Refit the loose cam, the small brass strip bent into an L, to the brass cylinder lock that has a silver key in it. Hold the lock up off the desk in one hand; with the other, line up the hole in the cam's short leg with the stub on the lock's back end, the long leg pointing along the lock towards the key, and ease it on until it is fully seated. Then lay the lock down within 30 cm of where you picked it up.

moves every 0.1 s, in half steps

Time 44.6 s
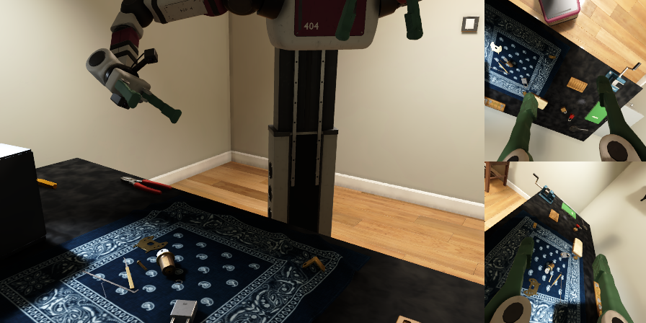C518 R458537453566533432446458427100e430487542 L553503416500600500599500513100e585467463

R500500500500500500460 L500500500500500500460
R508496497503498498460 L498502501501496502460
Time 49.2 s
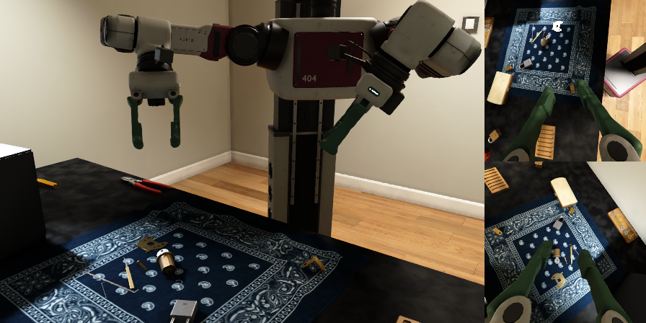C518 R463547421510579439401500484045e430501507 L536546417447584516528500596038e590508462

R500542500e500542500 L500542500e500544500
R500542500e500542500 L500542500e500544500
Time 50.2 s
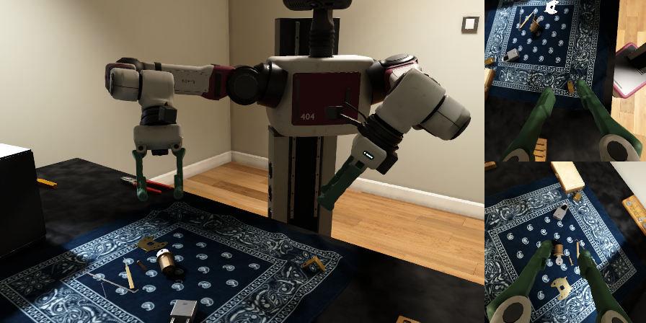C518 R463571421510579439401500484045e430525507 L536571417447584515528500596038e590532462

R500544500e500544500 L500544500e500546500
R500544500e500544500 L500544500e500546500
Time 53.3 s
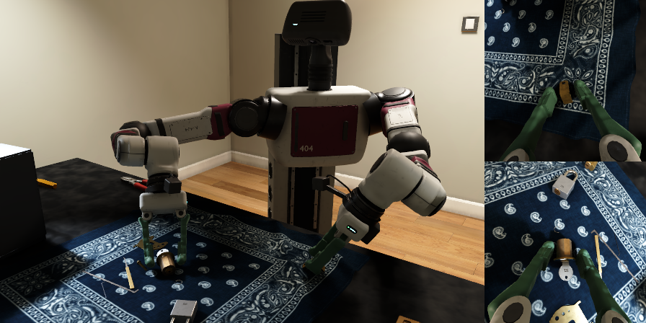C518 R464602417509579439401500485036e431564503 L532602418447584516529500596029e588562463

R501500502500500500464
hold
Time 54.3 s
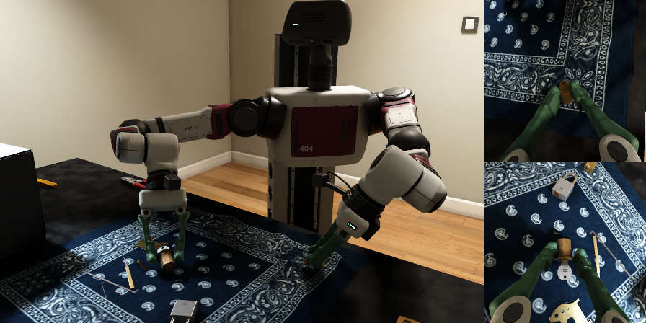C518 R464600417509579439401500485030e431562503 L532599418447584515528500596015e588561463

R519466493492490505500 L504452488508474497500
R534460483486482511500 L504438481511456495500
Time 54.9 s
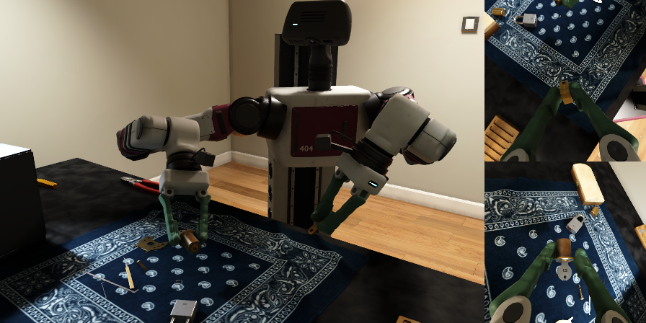C518 R478586411513568428408481465030e434565495 L533578411447585498473486595015e590553462

R557450478473478517500 L504428483516436507500
R556448480473480517500 L503430486517436508500
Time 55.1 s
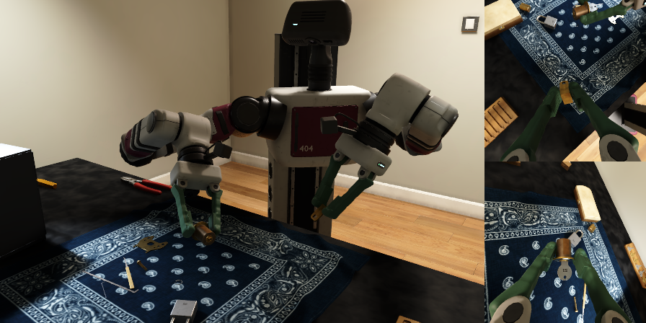C518 R484581408515561423413471460030e437568491 L534570410447584490452480585015e591550461

R555446482473482517500 L503430489516436511500
R554444485473484517500 L502432492516436514500
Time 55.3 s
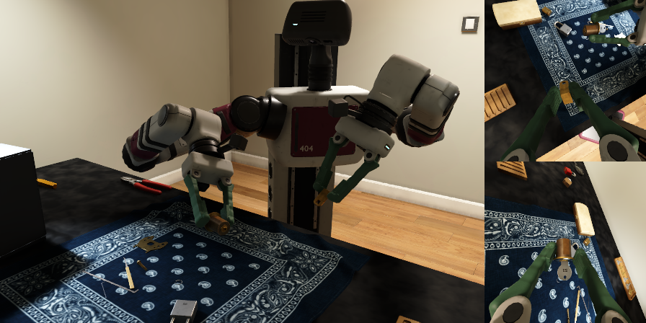C518 R490575406517554418418461458030e439570487 L534562408447583482434473570015e591547461

R553442486472486515500 L503432493516436518500
R552442489471488514500 L503430498515438521500
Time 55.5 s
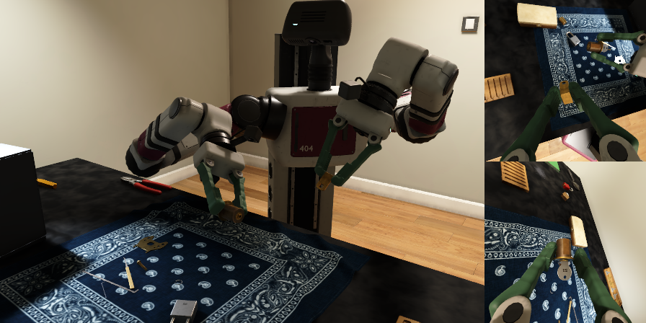C518 R496569405518546413423452458030e442572482 L534555407447581474421465550015e592545461

R550440493471488514500 L503430501517440523500
R547438496472490512500 L499434503517440527500
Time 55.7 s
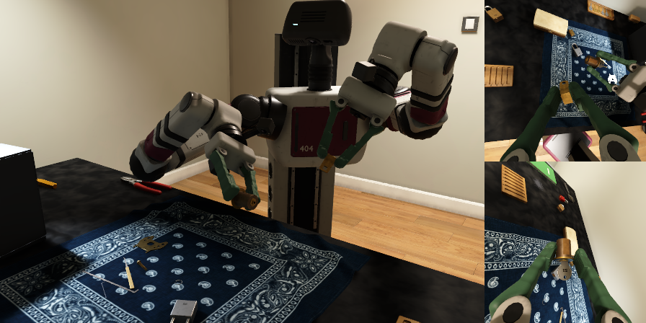C518 R501562404520538409428443461030e446573478 L535547407447578467415455529015e592543462

R547436499472492512500 L499434506516442530500
R546436502471492511500 L500436507517444532500
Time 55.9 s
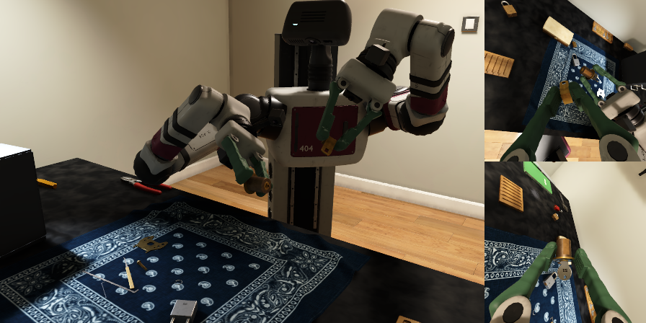C518 R506556403521529407432436465030e449573474 L534540408447574459417445507015e593541462

R544434506471492511500 L498436508517444534500
R541434510472494508500 L496438512516446537500
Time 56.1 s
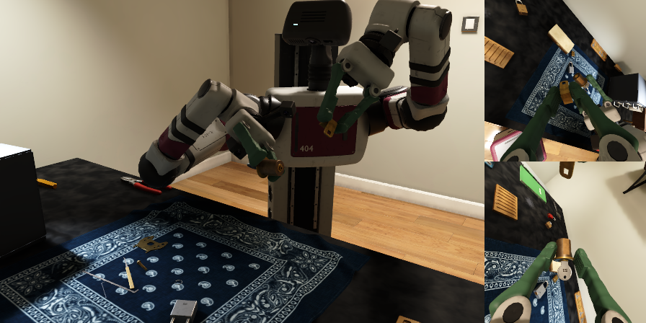C518 R511548404523520405436430470030e453573470 L534533409447570453425435486015e593539462

R541434512474496507500 L492444514516450537500
R535442511475498506500 L489462512511464529500
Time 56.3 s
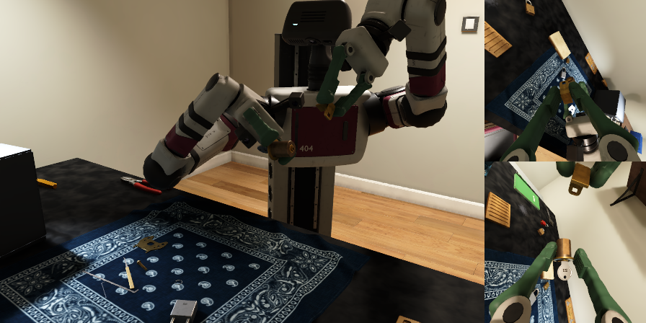C518 R515541405524511403438425476030e456573467 L534527410447566447440427469015e593537462

R528452511480498505500 L486482508506478517500
R518468510486498504500 L482500504504490510500
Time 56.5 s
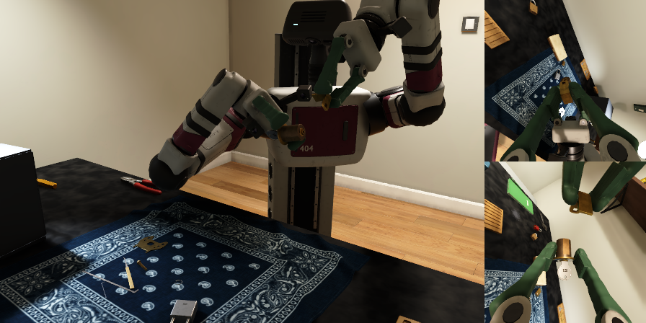C518 R519536406524504403440422482030e460573464 L532525411448564443448423462015e592537462

R510480505491498501500 L478510502
R504490502 L487510501
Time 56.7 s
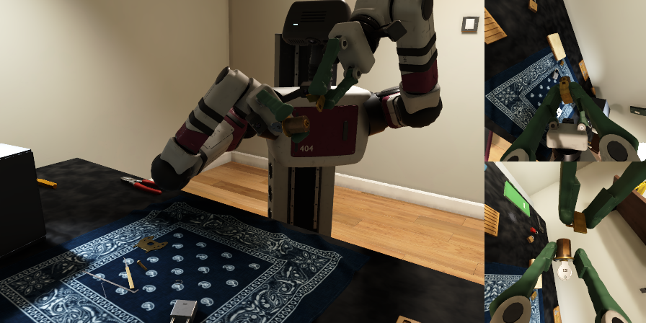C518 R520534407525501403440421484030e461572463 L530526411447563443450423461015e590538463

hold
L501500502
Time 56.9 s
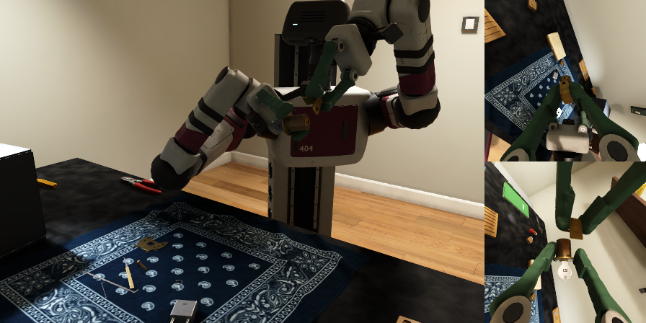C518 R520533407525500403440421484030e461572463 L529526411447563443450423461015e590538463

hold
hold
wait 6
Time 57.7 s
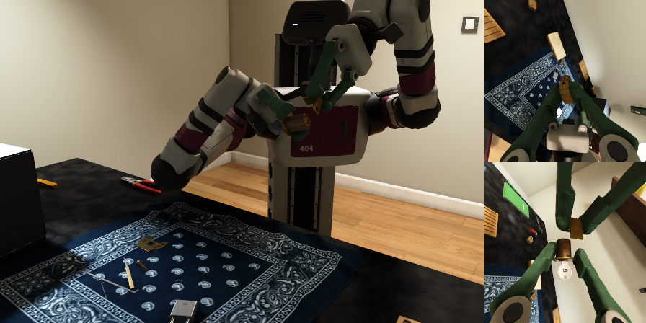C518 R520533407525500403440421484030e461572463 L529526411447563443450423461015e590538463

L494506490496498490500
L487512482492498484500
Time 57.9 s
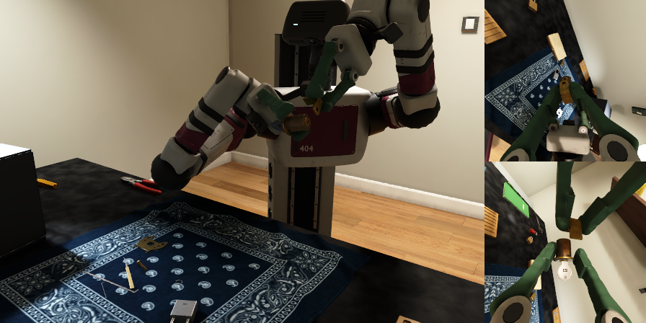C518 R520533407525500403440421484030e461572463 L529527410449564442448424462015e589538463

L485512483492498486500
L490510487492498491500
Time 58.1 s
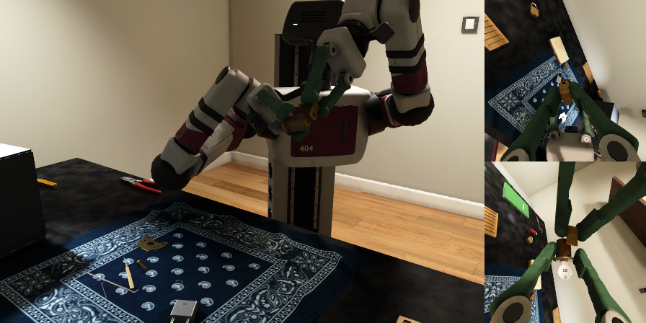C518 R520533407525500403440421484030e461572463 L527528409453565440444426464015e586537464

L495508492496500493500
L498506497
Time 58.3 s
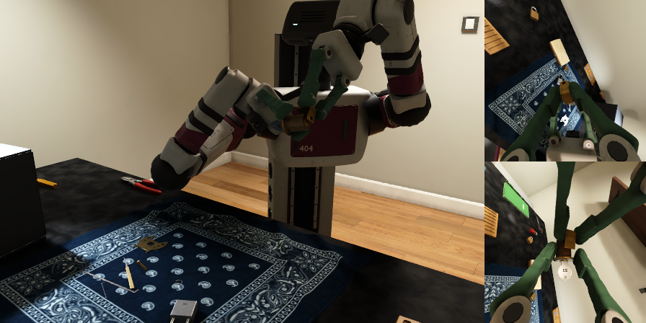C518 R520533407525500403440421484030e461572463 L526529407455565439442427465015e585537464

L497502499
L497500502
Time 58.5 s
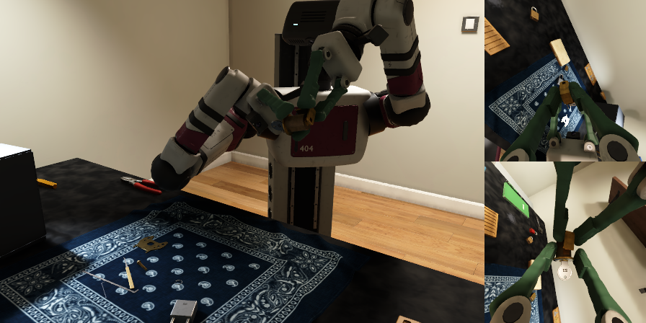C518 R520533407525500403440421484030e461572463 L526530407455565439441427465015e585537464

L498500504
L498500504
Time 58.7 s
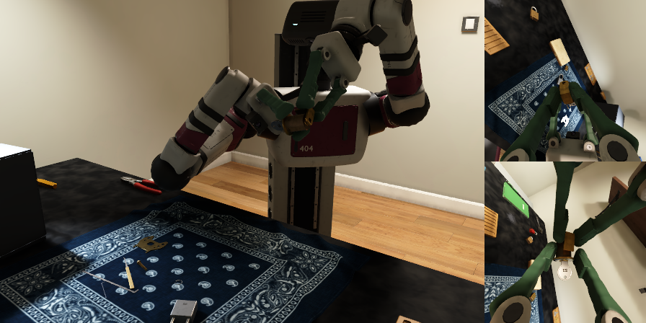C518 R520533407525500403440421484030e461572463 L526530407455565439441427465015e585537464

L498502501
L500504500498500501500
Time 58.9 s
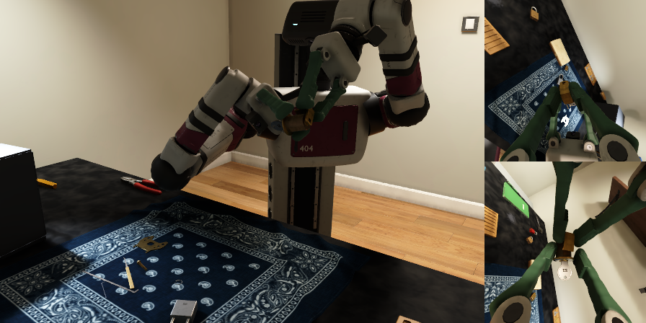C518 R520533407525500403440421484030e461572463 L526530407455565439441427465015e585538464

L500506500
L500506500501500502500
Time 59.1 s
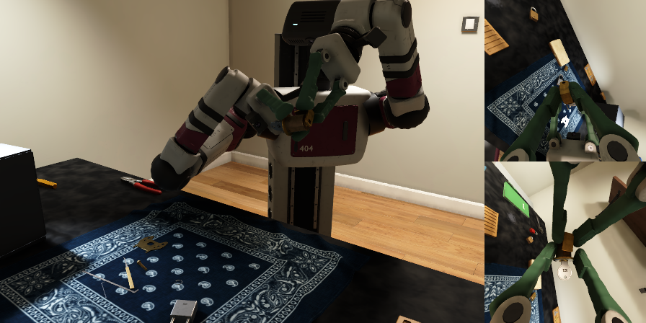C518 R520533407525501403440421484030e461572463 L526530407455564438442426466015e585539464

L500502500505500504500
L501502502507500507500
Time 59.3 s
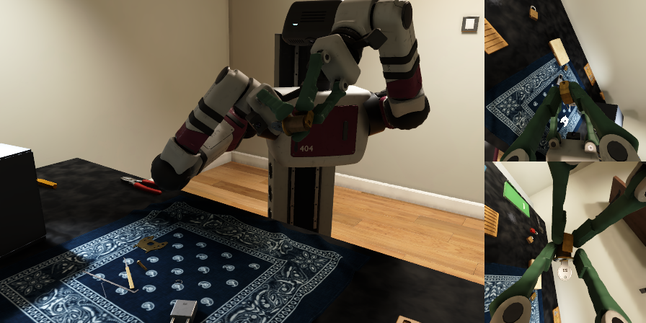C518 R520534407525501403440421484030e461572463 L525531407454565439443426465015e585539464

L503500501510502513500
L502498499511502514500
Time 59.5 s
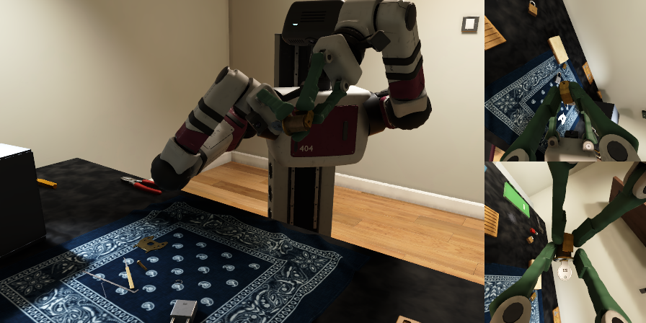C518 R520533407525501403440421484030e461572463 L526530408451564442446425463015e586539463

hold
L499498503502500503500
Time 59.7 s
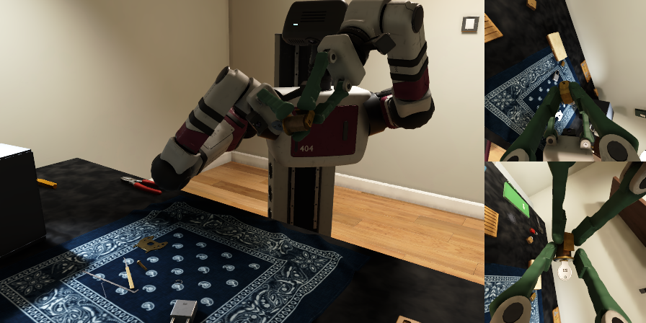C518 R520533407525500403440421484030e461572463 L526530407448564443448424461015e587539463

hold
L498500504
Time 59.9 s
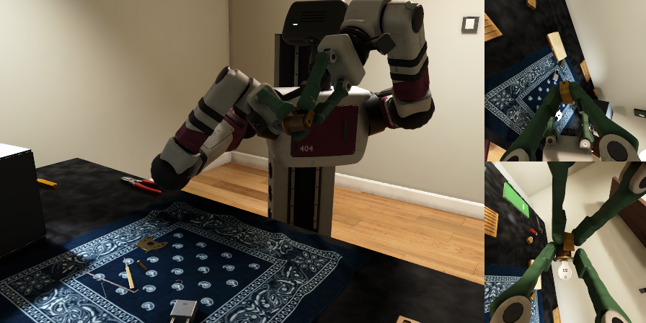C518 R520533407525500403440421484030e461572463 L526530407448564444449424460015e587539463

hold
L498500501
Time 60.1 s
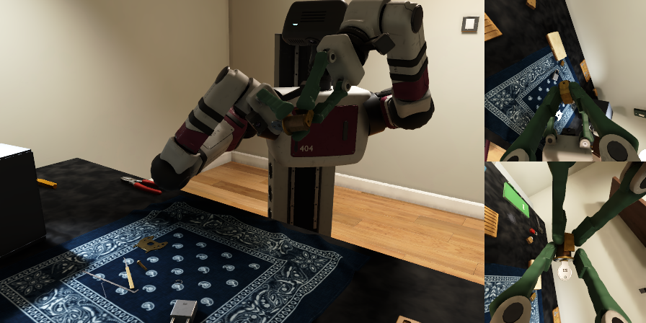C518 R520533407525500403440421484030e461572463 L525530408448564444449424460015e587539463

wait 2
L499500503500500500513
hold
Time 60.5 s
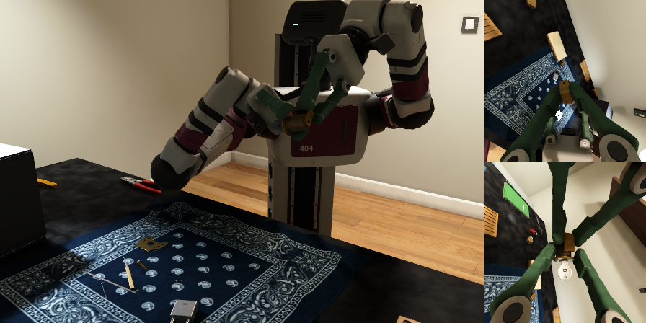C518 R520533407525500403440421484030e461572463 L525530408448564444449424460015e587539463

hold
hold
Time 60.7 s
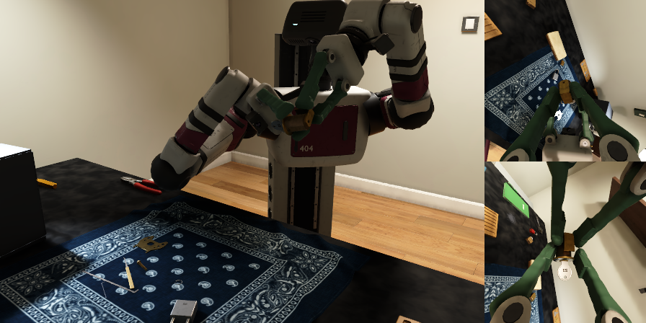C518 R520533407525500403440421484030e461572463 L525530408448564444449424460021e587539463

hold
hold
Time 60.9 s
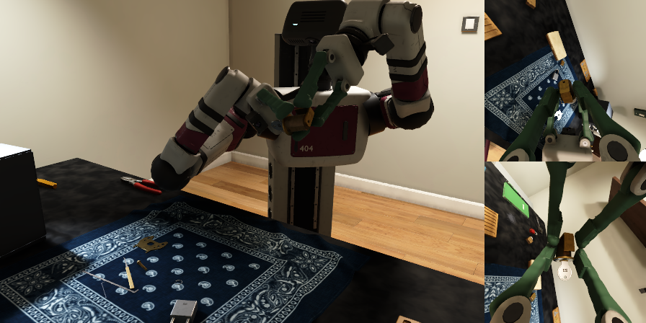C518 R520533407525500403440421484030e461572463 L525530408448564444449424460028e587539463

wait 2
L505494504
L508488509
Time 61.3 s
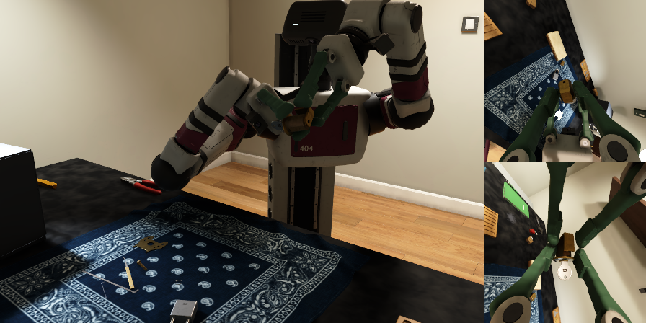C518 R520533407525500403440421484030e461572463 L526530408448564444449424460028e587539463

R499500503 L514482515
L520476521
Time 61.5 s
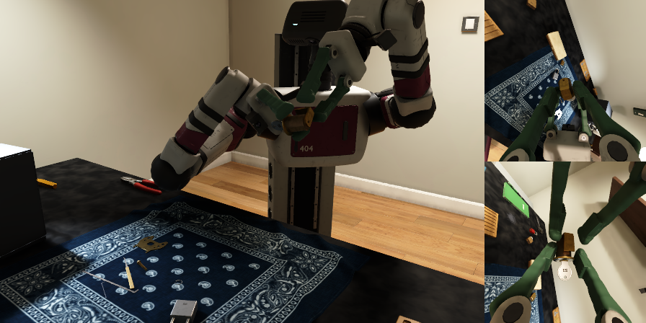C518 R520533407525500403440421484030e460572463 L527528409448564444449424460028e588538463

L525468529
L530462533
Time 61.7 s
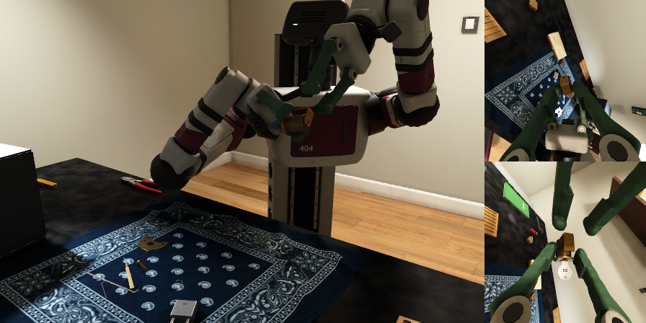C518 R520534407525500403440421484030e460572464 L530525412448564444449424460028e590537463

R497504499503500501500 L530462533502500499500
R492514495506502499500 L528466530
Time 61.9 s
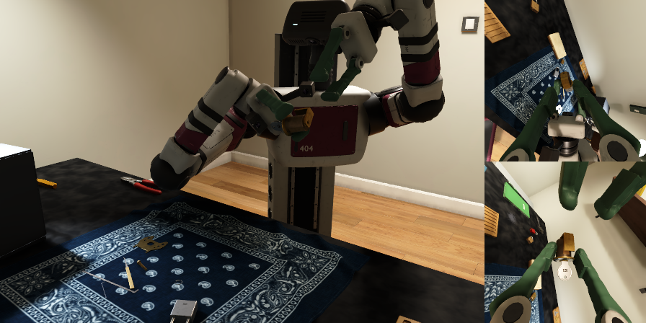C518 R520534407525501403440421484030e460572464 L533521416448564444449424460028e592534463

R483530492512502497500 L519474523
R475544490518502496500 L512482516
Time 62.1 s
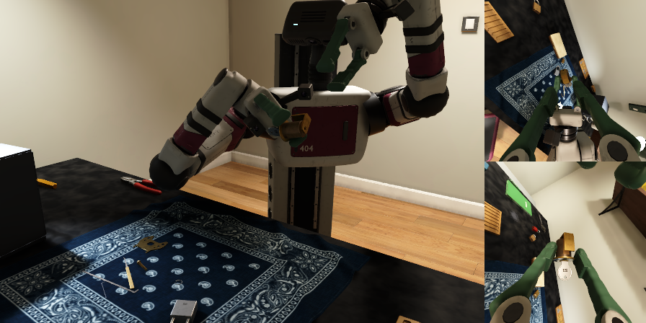C518 R518537406524505403439423481030e459573465 L536518419448564444449424460028e594532463

R462560488525504494500 L507492507
R453572489530506491500
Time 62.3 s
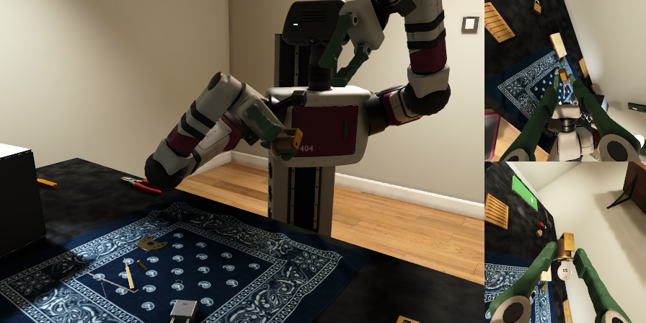C518 R514543405523513404437426475030e455573468 L536516420448565444449424460028e594531463

R448576492535506488500
R447576498535508488500
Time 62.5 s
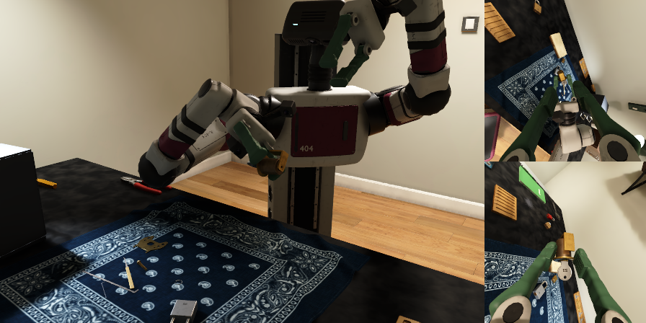C518 R508552404522524406434433467030e450573473 L536517420448565444449424460028e594531463

R446574503534510486500
R443574507533512484500
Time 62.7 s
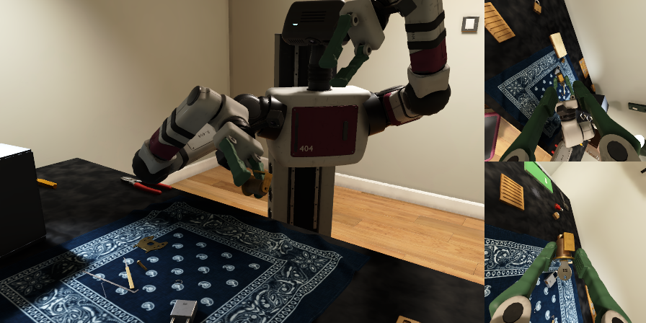C518 R502560404520535409429441462030e446573477 L536517420448565444449424460028e594532463

R441570511534514483500
R440568514534516483500
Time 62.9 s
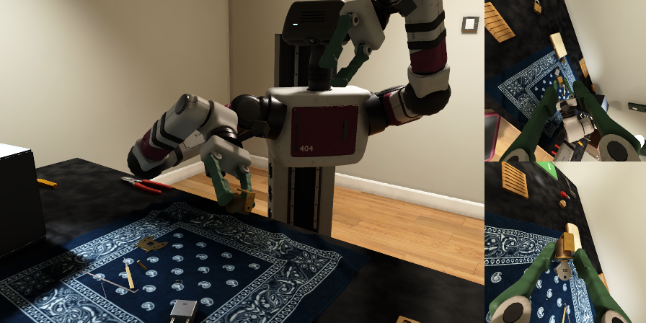C518 R496568405518545413423451458030e442571482 L536517420448565444449424460028e594532463

R438566518533518482500
R436562521532520480500
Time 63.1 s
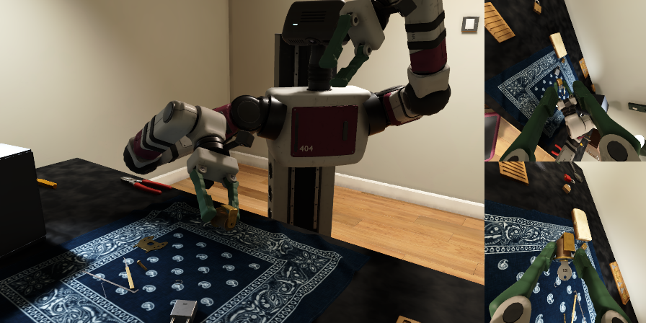C518 R489576407516555418418462458030e439570487 L536517419448565444449424460028e594532463

R434558527531524478500
R432556531531526478500
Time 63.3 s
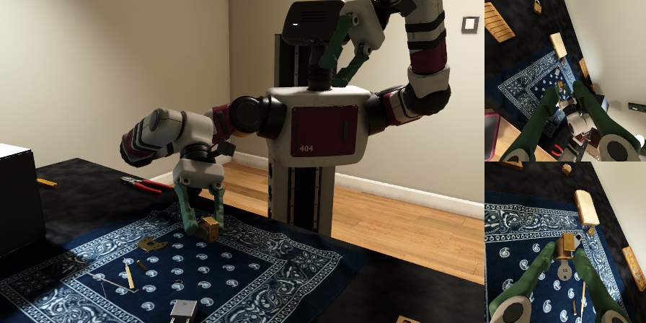C518 R482583409514563424411474462030e436567493 L536517419448565444449424460028e594532463

R430554532531528478500
R432550531529530479500
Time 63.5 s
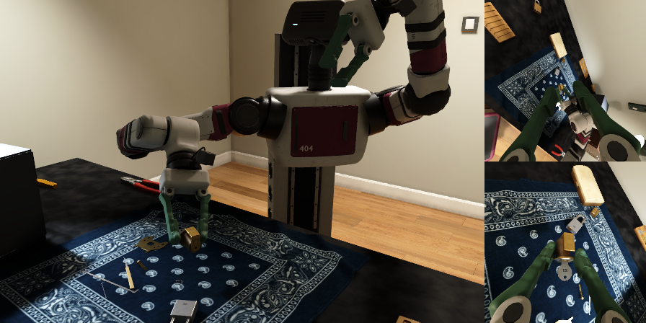C518 R474589413513571431406486469030e433563498 L536517420448565444449424460028e594532463

R445544525523528483500
R459536521516522488500 L501500502
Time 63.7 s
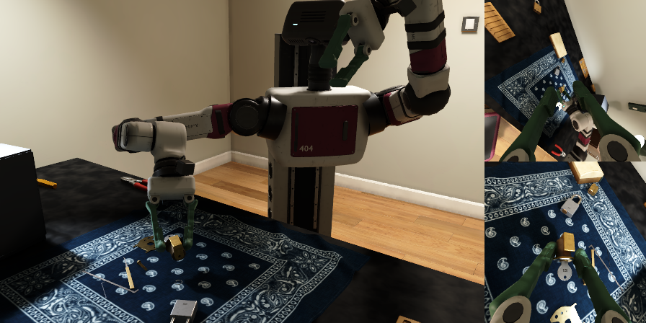C518 R468594416510576436402495479030e432561501 L536517420448565444449424460028e594532463

R476526515509514492500
R488518507
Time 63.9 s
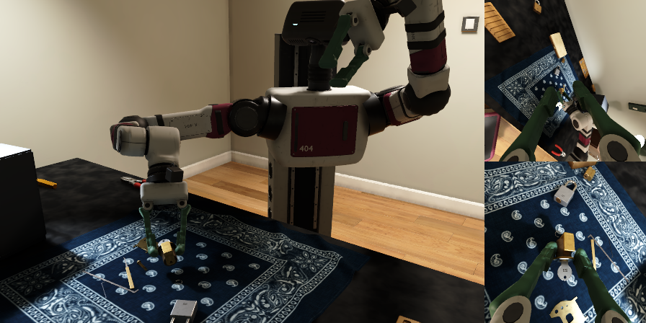C518 R465597417509578439401500484030e431560503 L536517420448565444449424460028e594532463

R497516502
R501518502
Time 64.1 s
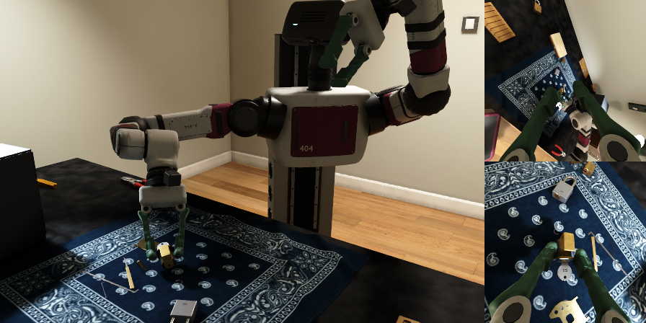C518 R464599418509578439401500485030e431561504 L536517420448565444449424460028e594532463

R503514501
R500508500
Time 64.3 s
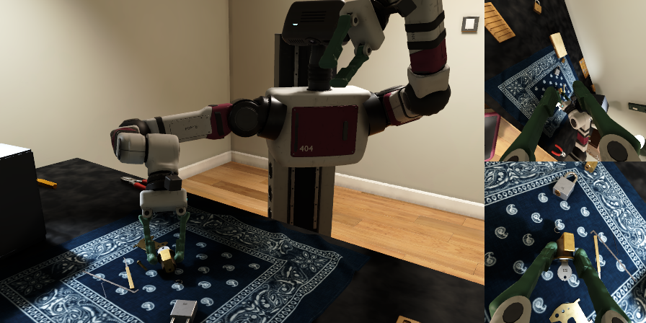C518 R464601418509578439401500485030e431563504 L536517420448565444449424460028e594532463

R500504500
hold
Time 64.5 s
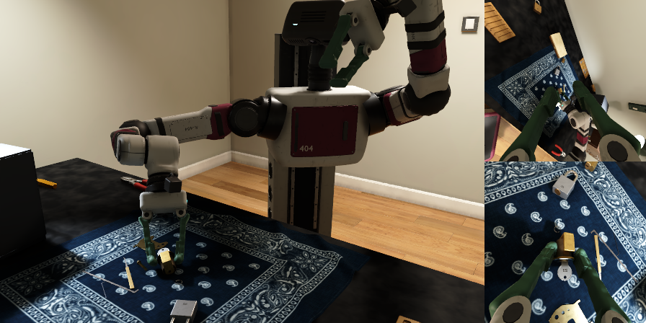C518 R464602417509579439401500485030e431563504 L536517420448565444449424460028e594532463

R501500502
hold
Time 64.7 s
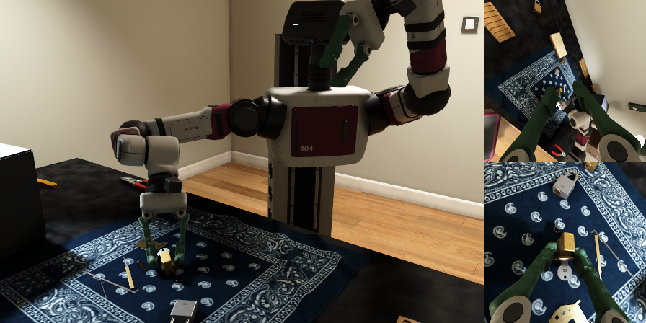C518 R464602418509578439401500485030e431563504 L536517420448565444449424460028e594532463

hold
hold
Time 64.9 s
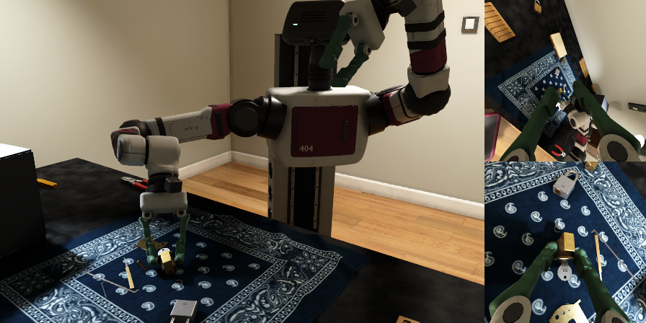C518 R464602418509578439401500485030e431563504 L536517420448565444449424460028e594532463

R500500500502500499513
hold
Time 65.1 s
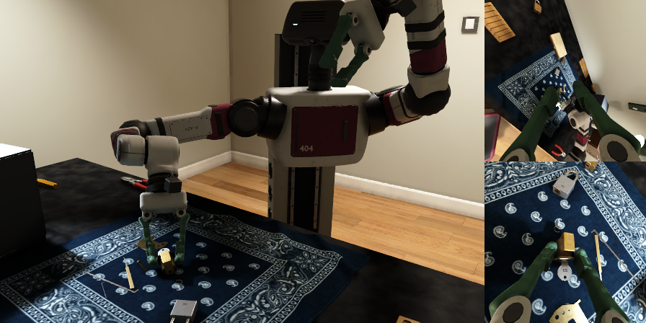C518 R464602418510579439401500485030e431563504 L536517420448565444449424460028e594532463

hold
hold
